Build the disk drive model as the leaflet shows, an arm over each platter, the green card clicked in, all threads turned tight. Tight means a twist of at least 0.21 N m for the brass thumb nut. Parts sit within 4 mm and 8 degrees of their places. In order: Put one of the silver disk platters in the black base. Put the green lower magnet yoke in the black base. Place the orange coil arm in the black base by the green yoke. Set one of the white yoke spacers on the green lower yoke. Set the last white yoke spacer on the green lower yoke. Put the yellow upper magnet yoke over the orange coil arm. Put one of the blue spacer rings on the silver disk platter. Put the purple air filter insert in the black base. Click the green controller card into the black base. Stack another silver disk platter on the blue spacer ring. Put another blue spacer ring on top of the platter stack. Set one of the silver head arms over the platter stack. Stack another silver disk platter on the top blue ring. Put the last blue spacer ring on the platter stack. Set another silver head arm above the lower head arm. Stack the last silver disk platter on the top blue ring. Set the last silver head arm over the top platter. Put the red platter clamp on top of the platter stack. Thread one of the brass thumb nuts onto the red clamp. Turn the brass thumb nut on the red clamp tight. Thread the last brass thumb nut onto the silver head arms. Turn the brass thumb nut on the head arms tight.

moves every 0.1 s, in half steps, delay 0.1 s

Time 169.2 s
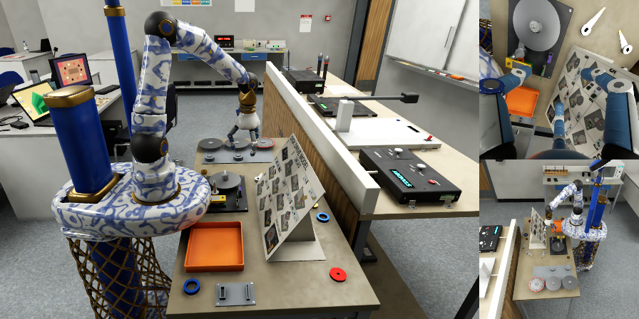C528 R513615500500600501599500483077t500447647i538522647m464521646e447512474

R600430449498516499500t500509500i496498500m504497500e536514519
R602436449498518499500t500511500i497498500e547522527
R607442450498520499500t500502499i495497499m504498499e560528530
R611450448498518499500t500509498i485491496m515492496e574536526
R612462446500518500500t500504500i499500500m500500501e586544520
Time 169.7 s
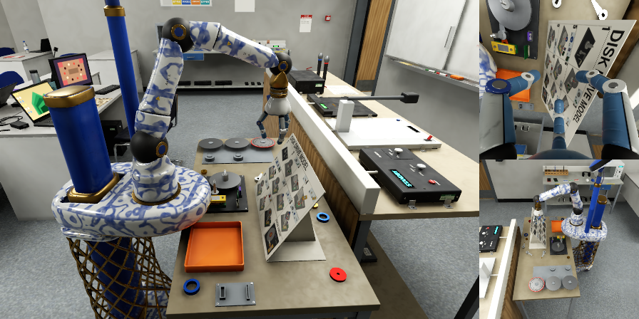C528 R539599488500600500595500468058t500458646i530517646m470517645e461518479

R616474444500518500500t500506499i495497499m504498499
R617492443500516497500t500501501i507504502m493504502
R616510442500514497500
R609536441500510497500i505503501
R596558447
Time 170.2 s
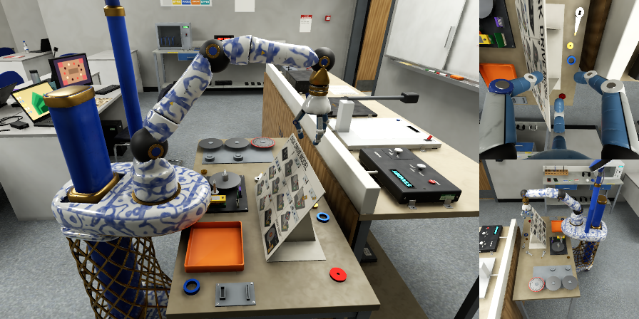C528 R571600472499600500590500455058t500463646i532519647m468519647e488534478

R573572456
R549576467
R527562483
R512542492
R502520497
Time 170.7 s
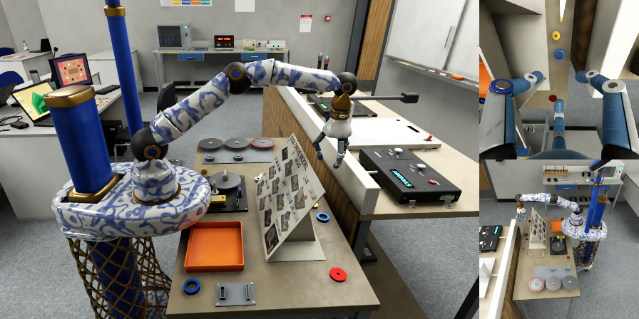C528 R580614467500600500590500455059t500463646i533519647m468519647e499546473

hold
hold
hold
R500514497500502500500
R498534496
R498562496e507518513
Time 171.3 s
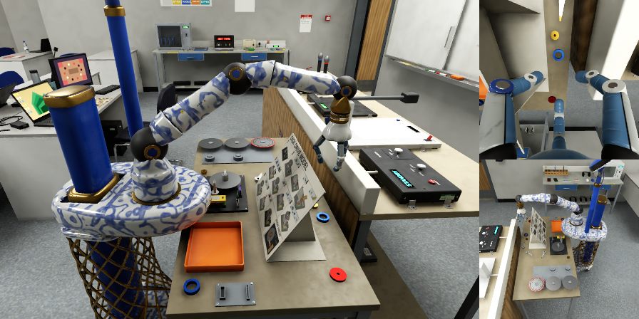C528 R580617466500600500589500455059t500463646i533519647m468519647e500547474

R498584496e510526516
R498596499500500500500e516532515
R500600500
R500600500
R500600500
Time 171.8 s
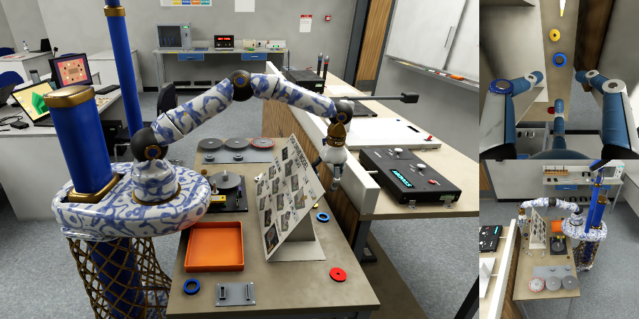C528 R580640466500600500589500455059t500463646i533519647m468519647e503555477

R500594500
R500586500
R500562500
R500540500
R500518500
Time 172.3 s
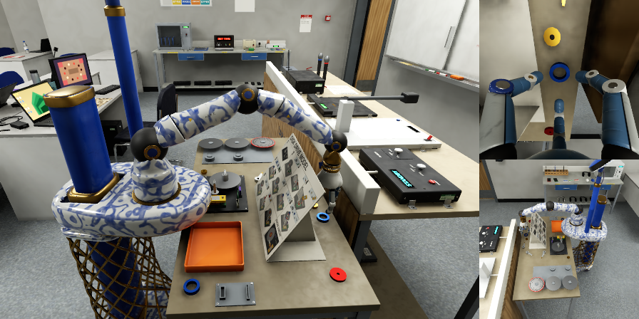C528 R580661466500600500589500454059t500463646i533519647m468519647e507564477

hold
hold
hold
hold
R498510499
R500524497
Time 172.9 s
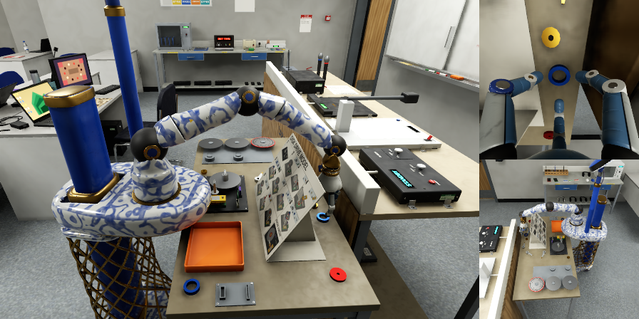C528 R580663466500600500589500455059t500463646i533519647m468519647e508565477

R501538498
R501546498
R500540500
R498528499
R500512500
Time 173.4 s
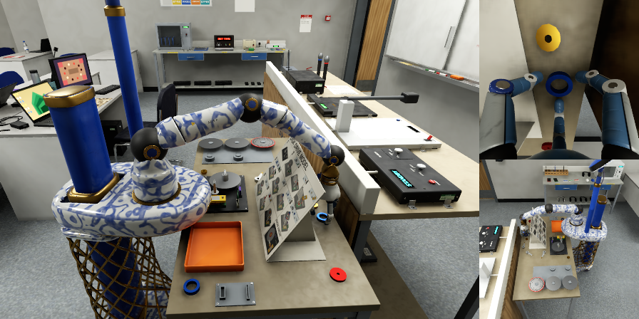C528 R580673465500600500589500455059t500463646i533519646m468518647e510571476

hold
hold
Rt500505500i496498500m504498500
R500500500
hold
Rt500505500i496498500m504498500
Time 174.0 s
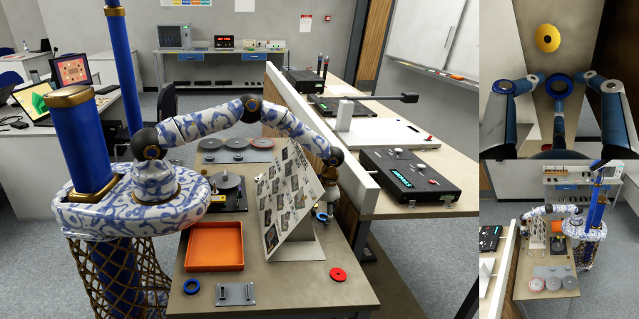C528 R580672465500600500589500455051t500467646i529517646m471517647e510571476

Ri496498500m504498500
Rt500505500i496498500m504498500
Rt500505500i496498500m504498500
Rt500499500i499499500m500499500
Rt500503499i495497498m505497498
R500498500t500507497i490494496m511494496
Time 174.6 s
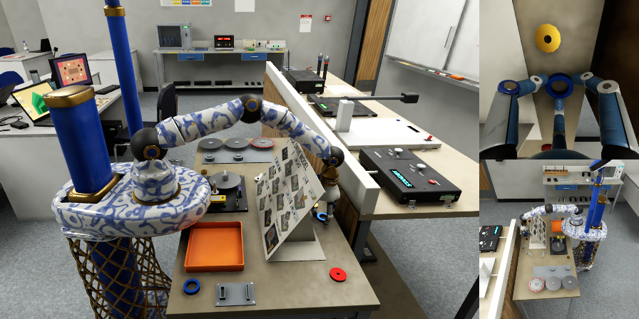C528 R580672465500600500589500454044t500471647i526515647m474515647e510571476

R498480499t500512496i486492494m515492494
R500456500i487493495e491478508
R500422500m513492495
R499398502
R498380499
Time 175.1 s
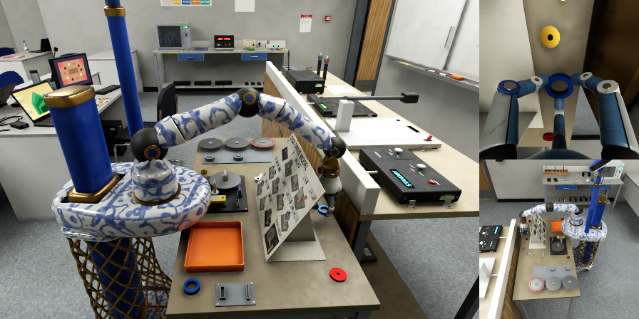C528 R580658466501600500589500455041t500473646i525514646m475515646e506562477

R498374499
R500370500
R500372500
R500372500e482464491
R495372503
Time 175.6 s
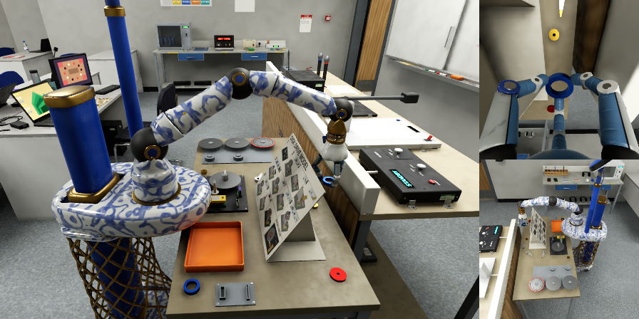C528 R580625465501600500589499455041t500473646i525514646m475515646e500548475

R480378515
R462386528
R438406545
R420432559
R402458568
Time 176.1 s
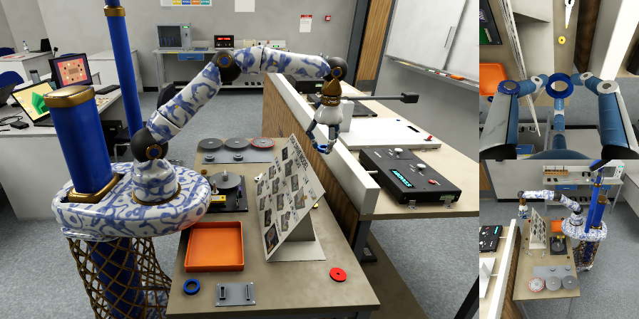C528 R568599474501600500589499455041t500473646i525514646m475515646e486533478

R395482567e401438531
R389500568e399444524
R388514567e404450511
R389528562e412458499
R393538558e421466490
